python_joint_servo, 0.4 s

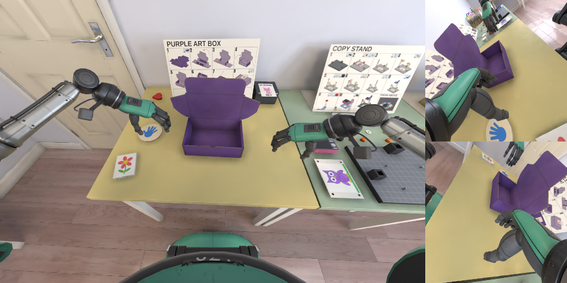R joints 13 71 -14 113 97 -63 -49, 417 -266 851, 0 2 -100, 36 93 2, 80, tips 15 -1 124, 21 94 125, 4 94 125, -12 95 122, -28 96 107. L joints 51 57 -42 95 101 -75 -58, 491 215 884, 0 -6 -100, -14 99 -6, 80, tips 15 1 124, 21 -94 125, 4 -95 125, -12 -95 122, -27 -92 108. Torso joints 236. Base. Head 0 45. Camera 138 0 1279, 61 0 -80, 0 -100 0
right.servo_j([0.224, 1.234, -0.241, 1.977, 1.693, -1.101, -0.854])
right.gripper.move(0.080)
right.move_thumb(0.015, -0.001, 0.124)
right.move_index(0.021, 0.094, 0.125)
right.move_middle(0.004, 0.094, 0.125)
right.move_ring(-0.012, 0.095, 0.122)
right.move_little(-0.028, 0.096, 0.107)
left.servo_j([0.893, 0.988, -0.740, 1.660, 1.757, -1.309, -1.007])
left.gripper.move(0.080)
left.move_thumb(0.015, 0.001, 0.124)
left.move_index(0.021, -0.094, 0.125)
left.move_middle(0.004, -0.095, 0.125)
left.move_ring(-0.012, -0.095, 0.122)
left.move_little(-0.027, -0.092, 0.108)
torso.move(0.236)
base.move(0.000, 0.000, 0.000)
head.move(0.001, 0.785)

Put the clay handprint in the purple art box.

right.servo_j([0.228, 1.232, -0.243, 1.976, 1.691, -1.103, -0.853])
right.move_index(0.020, 0.094, 0.125)
right.move_little(-0.027, 0.096, 0.107)
left.servo_j([0.887, 0.972, -0.740, 1.566, 1.709, -1.256, -1.011])
left.gripper.move(0.096)
left.move_thumb(0.015, 0.011, 0.123)
left.move_index(0.021, -0.104, 0.124)
left.move_middle(0.004, -0.106, 0.125)
left.move_ring(-0.012, -0.104, 0.122)
left.move_little(-0.028, -0.101, 0.104)
